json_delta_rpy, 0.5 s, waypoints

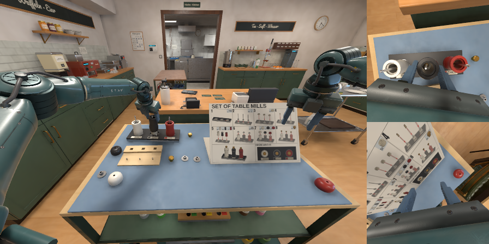R 578 -303 1079, 16 -6 -98, -37 -93 0, 62. L 656 308 989, 39 3 -92, -10 -99 -8, 49. Base. Camera 117 19 1311, 84 18 -51, 21 -98 0

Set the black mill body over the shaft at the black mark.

{"right": {"position": {"x": -0.1, "y": -0.1, "z": 0.1}}, "left": {"position": {"x": -1.6, "y": -4.7, "z": -7.8}, "rotation": {"roll": 2.8, "pitch": -0.1, "yaw": -0.1}, "grip": 0.36}, "base": {"forward": -0.1, "left": 0.0, "turn_left": 0.0}}
